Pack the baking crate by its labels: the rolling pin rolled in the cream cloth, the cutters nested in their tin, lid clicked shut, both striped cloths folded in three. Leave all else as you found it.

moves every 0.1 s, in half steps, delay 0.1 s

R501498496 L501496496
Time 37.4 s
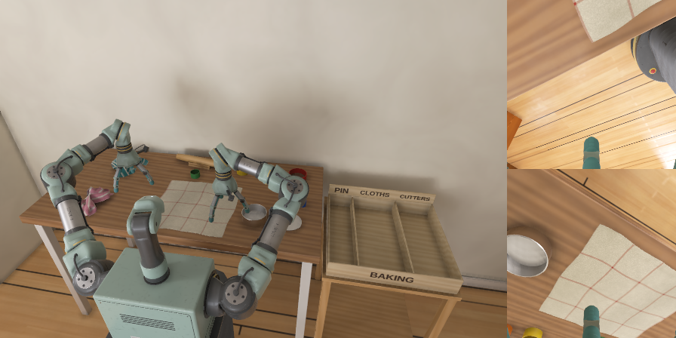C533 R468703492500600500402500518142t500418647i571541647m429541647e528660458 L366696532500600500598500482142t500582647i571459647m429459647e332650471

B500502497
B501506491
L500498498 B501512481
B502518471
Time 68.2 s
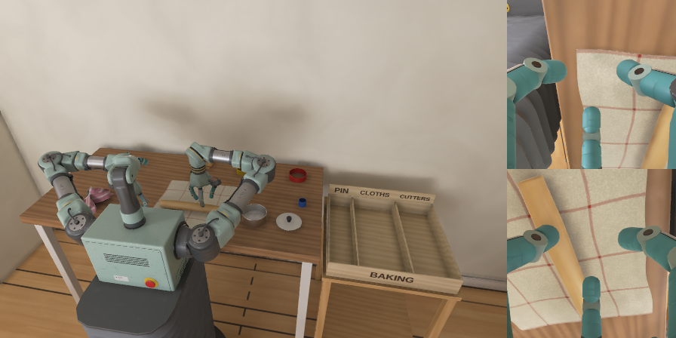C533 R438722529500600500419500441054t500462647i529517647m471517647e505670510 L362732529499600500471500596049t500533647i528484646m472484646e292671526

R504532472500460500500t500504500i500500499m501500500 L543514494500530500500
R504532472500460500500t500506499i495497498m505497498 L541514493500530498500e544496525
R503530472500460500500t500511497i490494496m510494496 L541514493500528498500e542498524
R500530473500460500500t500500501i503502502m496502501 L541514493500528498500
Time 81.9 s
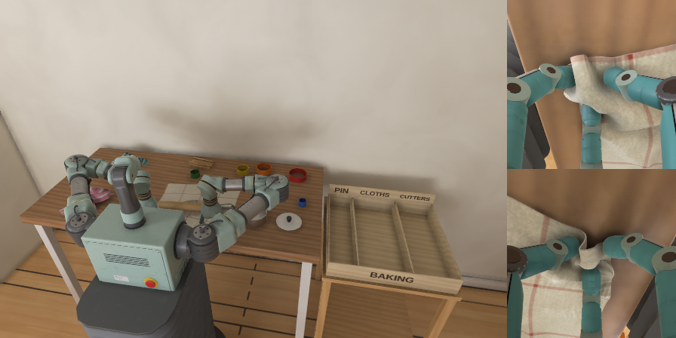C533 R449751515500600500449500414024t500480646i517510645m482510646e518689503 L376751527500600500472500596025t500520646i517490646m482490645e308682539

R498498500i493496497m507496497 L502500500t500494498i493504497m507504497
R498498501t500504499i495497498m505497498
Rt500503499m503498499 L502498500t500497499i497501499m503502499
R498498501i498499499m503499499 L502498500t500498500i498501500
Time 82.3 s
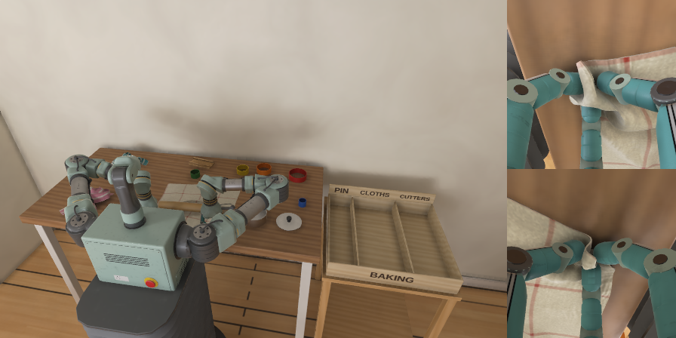C533 R449751515500600500449500414008t500486644i509505642m489506643e517689503 L376752527500600500472500596009t500514644i510494642m489494643e308682539

Rt500502500i498499500m502499500 L502498500i498501500
R498498501t500502500 L502498500t500498500m502501500
Rt500502500m502499500 L502498500i498501500
R498498501t500503499i497498499m503498499 L502498500t500498500m502501500
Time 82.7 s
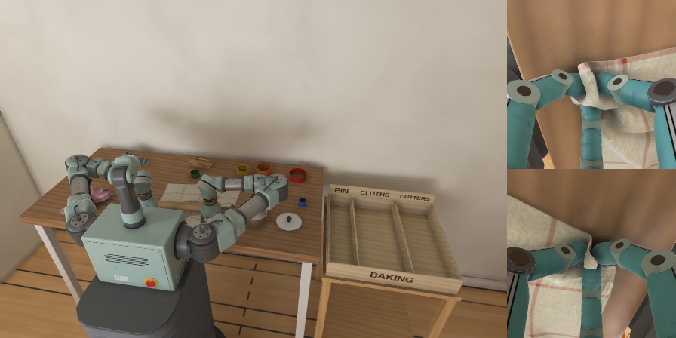C533 R448751516500600500449500414006t500488644i508505643m490506643e517689503 L377752527500600500472500596006t500512644i509495643m490495643e308682539

L502498500t500498500i497502499m503501499
R498498501i496498499m503498499 L502498500
Lt500498499i496502499m503502499
Rt500503499 Lt500498499
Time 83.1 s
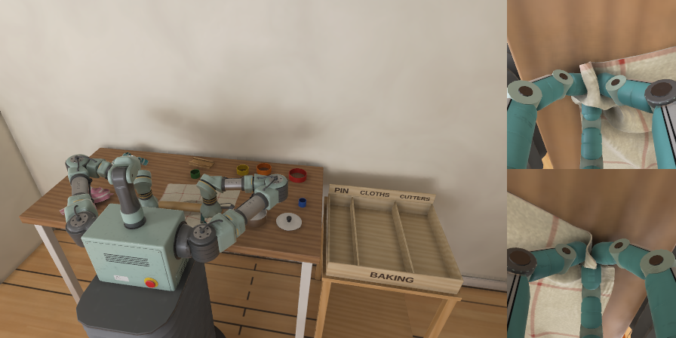C533 R448751516500600500449500414005t500488644i508504643m490505644e517689504 L377751528500600500472500596004t500511644i508495643m491495643e308682539

Rm504498498 Lm504502499
Lt500497499i496502498
Ri496498498
L500498498
R500494498 L500494498
R500486498 L500486500m504502498
R502476500 L500476502
R503466503t500503499 L499466504
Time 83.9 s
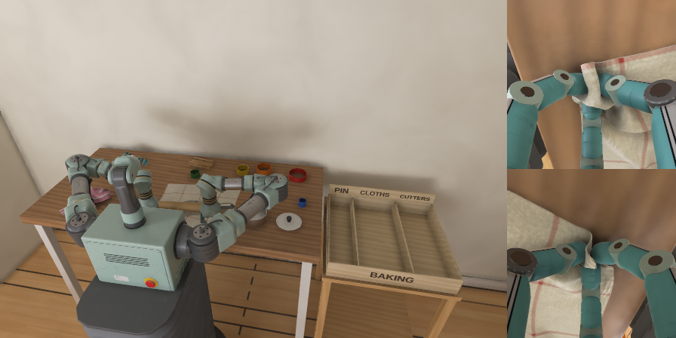C533 R448751516500600500449500414005t500488644i508504644m490505644e517689504 L377751528500600500472500596004t500511644i508496644m491496644e309682539

R503460505 L499460506
R504458507 L500458508
R504458511m505498498 L501458513
R504460517t500503499 L502460517
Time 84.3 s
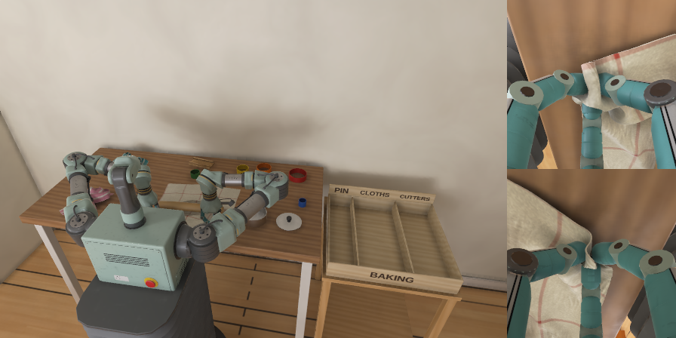C533 R449746517500600500449500414005t500489644i508504644m490505644e517685503 L377746529500600500472500596004t500511644i508496644m491496644e308678538

R504462519 L503462521
R505462522t500504499i495498498 L503464521
R505464524 L505464524
R504466526i495497498m505497498 L506466526
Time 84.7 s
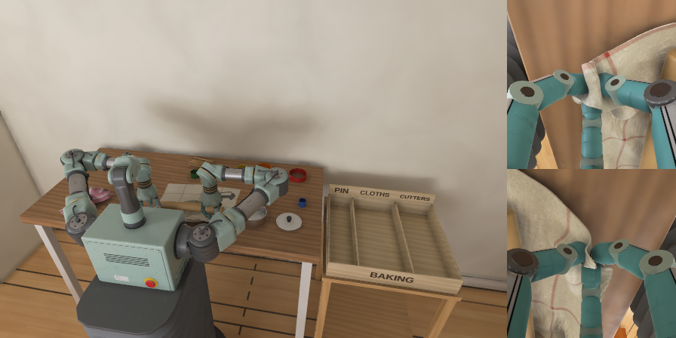C533 R449739520500600500449500414005t500489645i508504644m490505644e517681502 L377740532500600500472500596004t500511644i508496644m491496644e307674537

R506470528t500504498 L508470529
R505472530i494496497m506497497 L507474532
R507474532 L507476532
R506476534 L506476534
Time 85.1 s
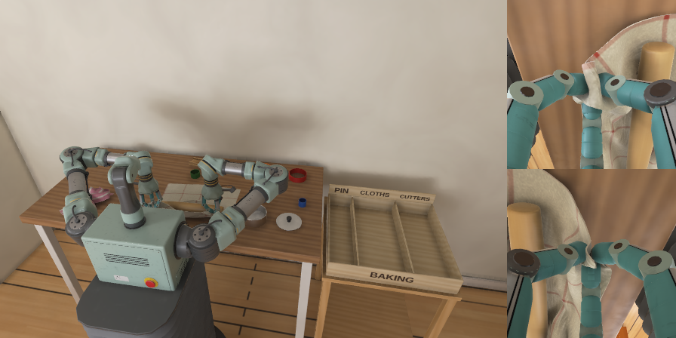C533 R450733526500600500449500414004t500489645i508505644m490505644e516677502 L378734538500600500472500596004t500511644i508496644m491496644e308671537

R506478536t500505498 L506478534t500497499
R506482536 L506480536502498500500
R508486537 L508484537
R508490537 L508488537i495503498
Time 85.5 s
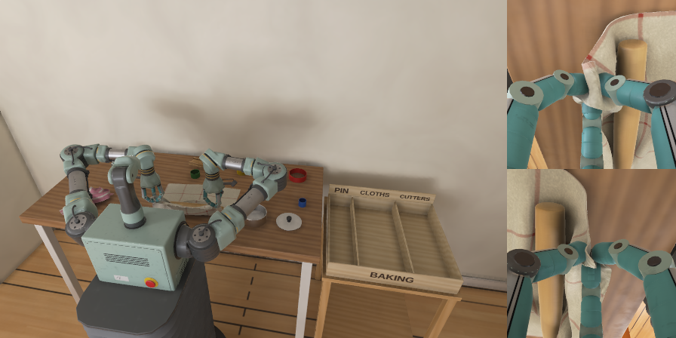C533 R451730532500600500449500414004t500489645i508505644m490505644e515675503 L380730544500600500472500596004t500510644i508496644m491496644e310669536

R509492539 L509492539t500496499
R509494539 L507494539m505502498
R508494537 L506496536
R506496528 L506496528t500496498
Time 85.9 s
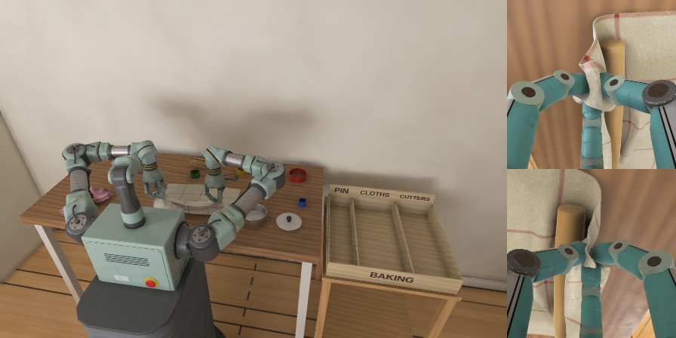C533 R453729539500600500449500414004t500489645i508505644m490505644e513673504 L381729551500600500471500596003t500510645i508496644m491495644e312668537

R502496517 L504498517i494503497m506503497
hold
R500496502
hold
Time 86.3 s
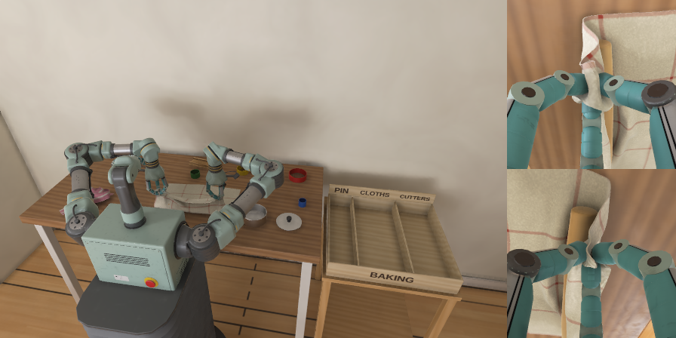C533 R454729543500600500449500414004t500489645i508505644m490505644e512673505 L382729555500600500471500596003t500510645i508495644m491495644e313668538

hold
hold
hold
R503502505 L501500506
R506506512 L501504513
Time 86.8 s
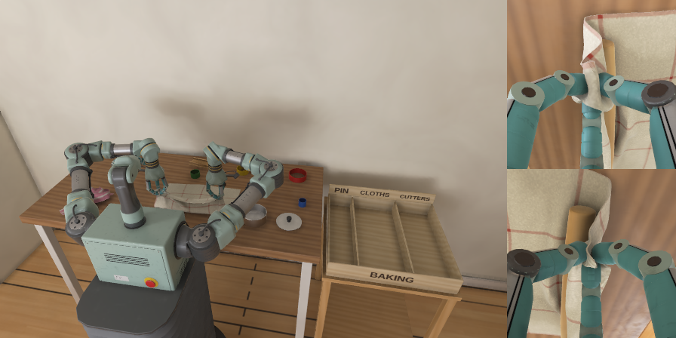C533 R454728543500600500449500414004t500489645i508505644m490505644e512673505 L382729555500600501471500596003t500510645i508495644m491495644e313668538

R510510521 L501508523
R510512527 L501512529
R511512531 L500512533
R511514531 L502514533
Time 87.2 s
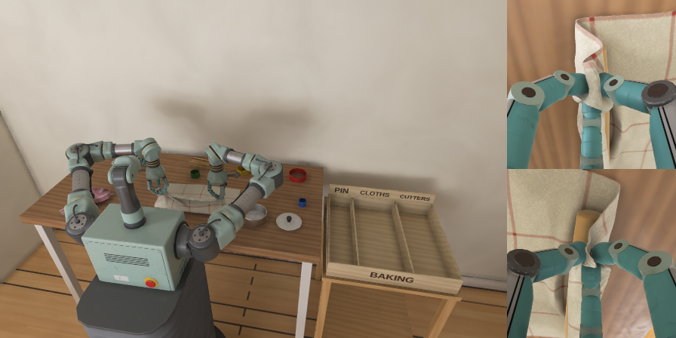C533 R455730546500600500449500414004t500489645i508505644m490505644e512674505 L382731559500600500471500596003t500510645i508495644m491495644e314669538

R510516529 L501514531
R510518527 L501518529
R511520525 L501520529
R511524523 L500524527
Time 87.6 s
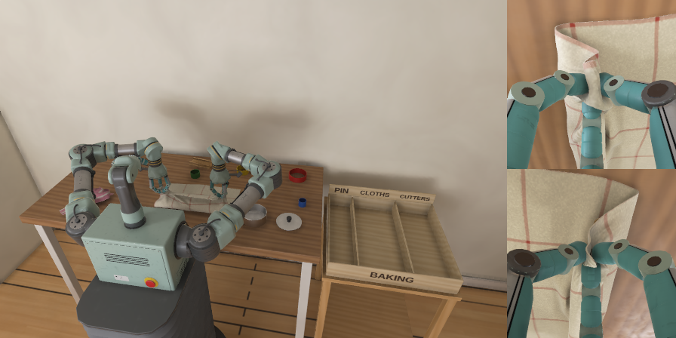C533 R457733552500600500449500414004t500489645i508505644m490505645e511676507 L382733565500600500471500596003t500510645i508495644m491495644e316671540

R509526523 L500526525
R508528520 L499528522
R508530518 L499528520
R507530514m507497497 L500530518
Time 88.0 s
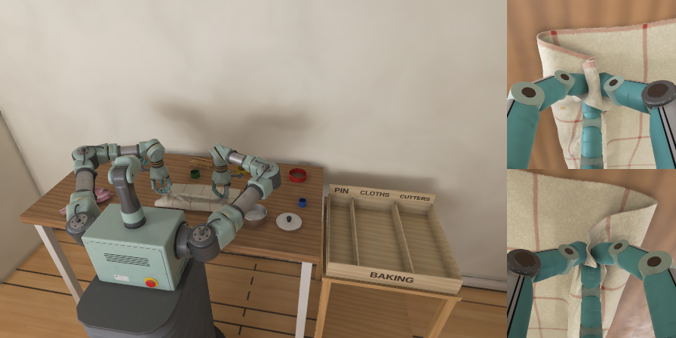C533 R458737556500600500449500414004t500490645i508505644m490505645e510678508 L382737569500600500471500596003t500510645i508495644m491495644e318674541

R506534510 L501532513
R504532507 L500534508
R503528505 L499526506m506503497
R501520502 L499520504
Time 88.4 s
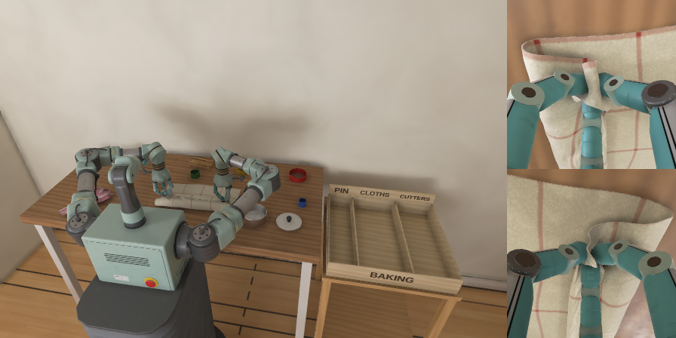C533 R459744559500600500449500414005t500490645i507505644m489505645e509682509 L382744572500600500471500596003t500510645i508495644m491495644e319677542

hold
hold
L499498498
hold
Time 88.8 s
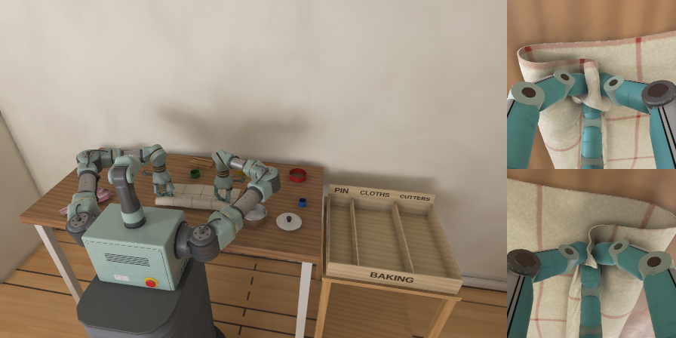C533 R459747559500600500449500414005t500490645i507505644m489505645e509684510 L383747573500600500471500596004t500510645i508495644m491495644e319679543

hold
R500500498t500502499i497497498m505498498 L498498500t500498499i497502498m504502498
R502500499t500492501i506503501m496503500 L498500500t500508501i506497501m495496501
R502502500t500482501i517509502m486509501 L498500501t500519502i517491502m485491502
R502500500t500480501i520511502m483511501 L498502501t500521502i520489503m482489502
R502500500 Li515491501
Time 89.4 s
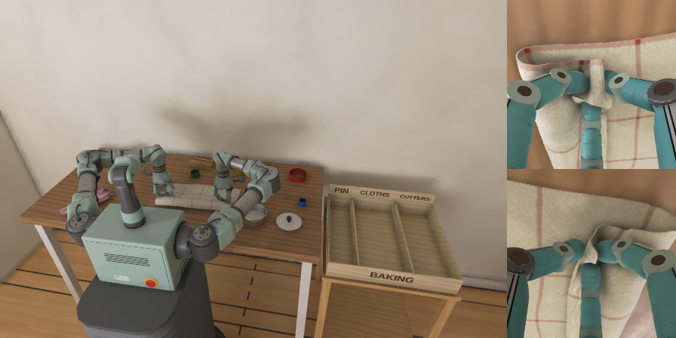C533 R460747559500600500449500414011t500485646i510506645m488506645e509684509 L382747573500600500471500596011t500514645i510494645m488493645e319679543

R502500500 L500502500
R502502500t500498500 L500500500i503498500
L500500500
hold
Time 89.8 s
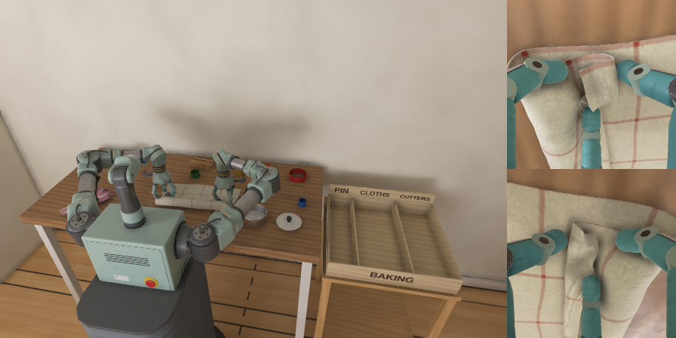C533 R460747560500600500449500414048t500468646i528516647m472516646e509684510 L382748574500600500471500596049t500532647i528484646m472484647e319680543

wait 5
R499498498
hold
hold
R500484498 L500484500
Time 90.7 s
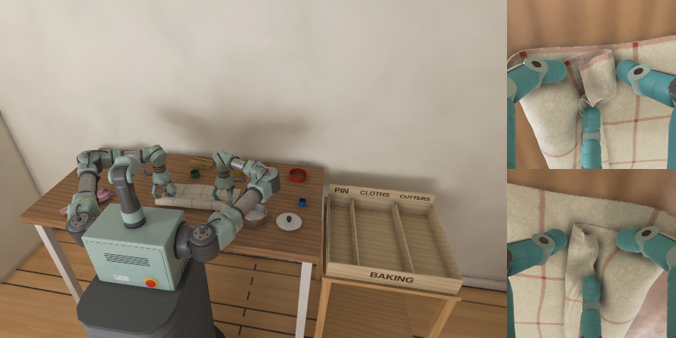C533 R460748560500600500449500414049t500468646i528516647m472516646e509684510 L382748574500600501471500596049t500532647i528484647m471484647e319680543

R500470500 L500472502
R500458500 L500460502
R500456502 L500456500
R500456500 L500456500
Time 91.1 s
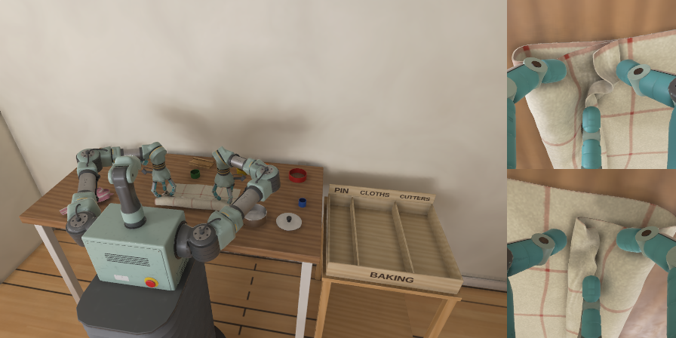C533 R460744560500600500449500414049t500468646i528516647m472516646e509682509 L382744574500600501471500596049t500532647i528484647m471484647e319678542

R500456502 L500456502
R500456502 L500458502
R500460502 L500460500
R500470500 L500470500
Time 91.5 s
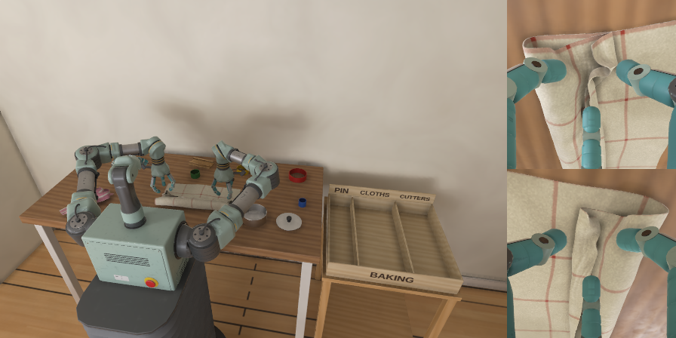C533 R460737561500600500449500414049t500468646i528516647m472516646e508678509 L382737575500600501471500596049t500532647i528484647m471484647e320673542

hold
L500494498
hold
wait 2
R509488488 L508494492502504500500t500501500
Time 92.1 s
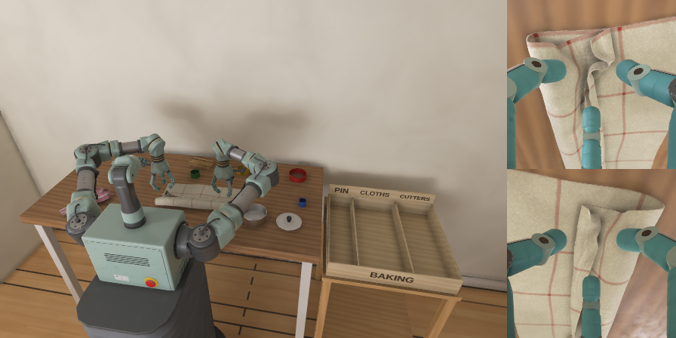C533 R460734561500600500449500414049t500468646i528516647m472516646e508676509 L382734575500600500471500596049t500532647i528484647m471484647e320671541

R518478475 L518492486504508501500t500509500i508495500m492495500
R530466462 L532488479506514499500t500518500i515491500m485491500
R534460452 L541484473508516500500t500523500i521488500m479488500
R539454448 L546484472511516498500t500525499i523487499m477487499
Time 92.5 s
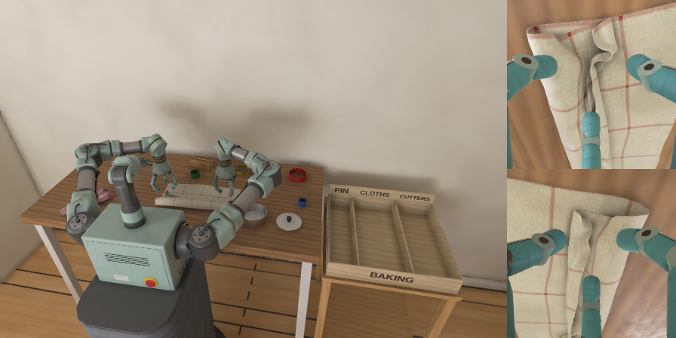C533 R463731558500600500449500414049t500468646i528516647m472516646e510674506 L385733573500600503476497597074t500546647i538478647m461478647e321671541

R539452446 L546484470511516498500t500519499i519489499m481489499
R538454445 L546484470511518498500t500512499
R536456445 L546484470511518498500
R534458442 L546486472510518500500i502499500
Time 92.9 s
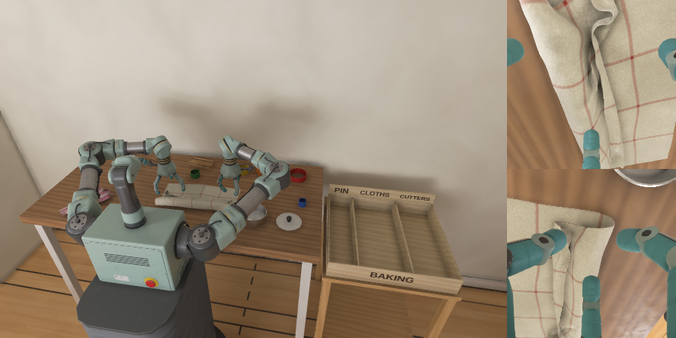C533 R469724550500600501449501414049t500468646i528516647m472516646e518670498 L393731569501600508485492599120t500568647i559466646m441466647e325669542

R533462438 L545490474510518500500t500501500
R530464435 L545494474508518500500
R528466433 L547496474510518500500
R524468432 L547500474510516500500
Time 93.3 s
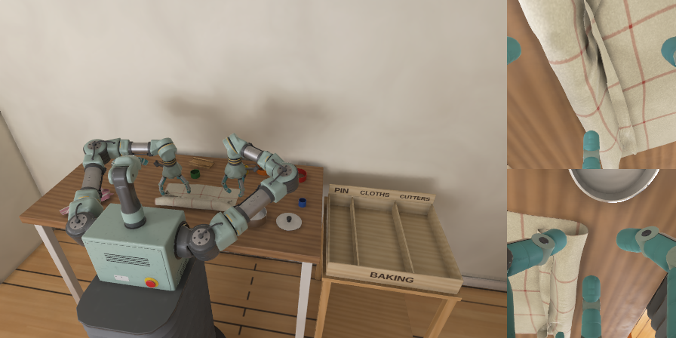C533 R476717539500600501449501414049t500468646i528516647m472516646e524667489 L402730565502599514497486599125t500570646i561465646m439465646e331667543

R525468430 L549502477510516500500
R525470430 L549504477510516500500
R525470430 L548506478510516500500
R525470430498498501500 L548508478510518502500
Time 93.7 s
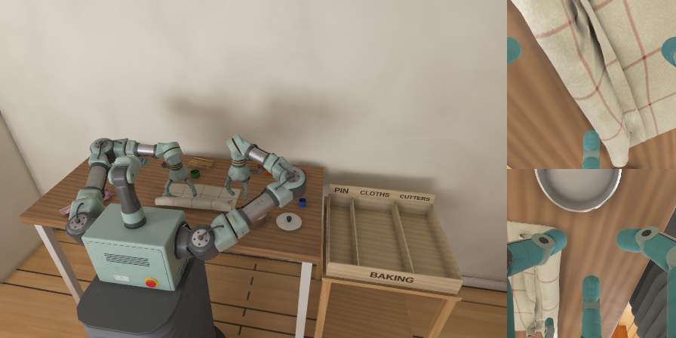C533 R480713529500600501449501414049t500468646i528516647m472516646e530666480 L409730562503598519505481598125t500570646i561465646m439465646e338666543

R522470431 L546508480510516502500e549494499
R520474443 L539506482508514502500
R512480458 L528502486506510499500
R506488475
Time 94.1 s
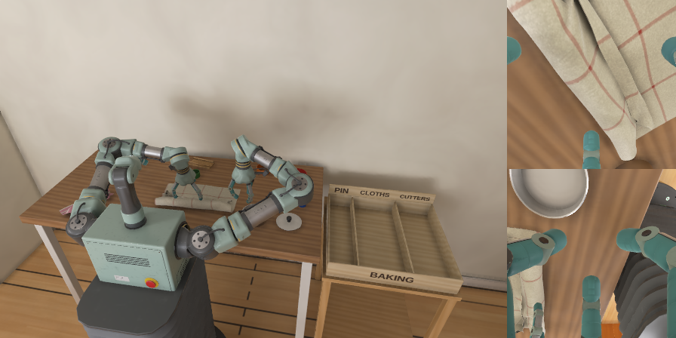C533 R485708516499600500449500414049t500468646i528516647m472516646e534665470 L418732558504597525515475596125t500570646i561465646m439465646e346665543

hold
L499498498
hold
hold
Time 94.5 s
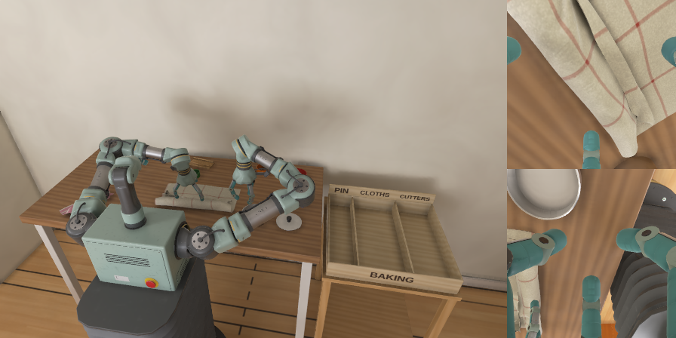C533 R486707514499600500449500414049t500468646i528516647m472516646e535665467 L420732558505597526517474595125t500570646i561465646m439465646e347665543

L498502501
L499506504
L498510510
L499512512
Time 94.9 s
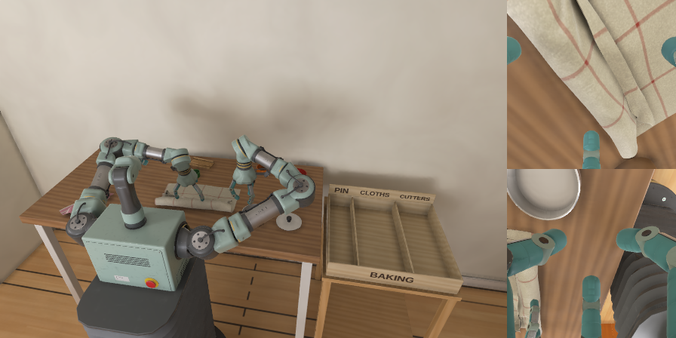C533 R486707514499600500449499414049t500468646i528516647m472516646e535665467 L420732558505597526517474595125t500570646i561465646m439465646e347665544

L499514512
L501516513
L502518511
L500518510
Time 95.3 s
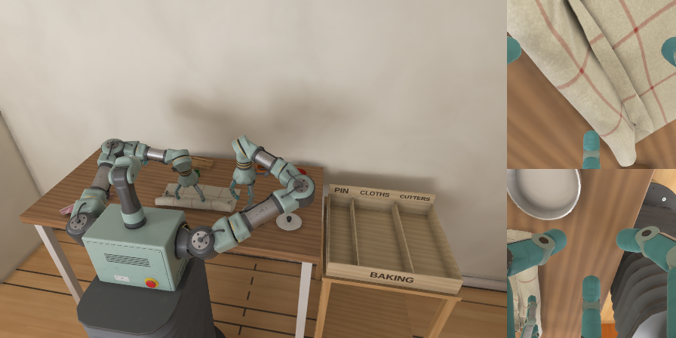C533 R486707515499600500449499414049t500468646i528516647m472516646e535665467 L420736561505597525517474595125t500570646i561465646m439465646e348667544

L499514506
L499510504
hold
hold
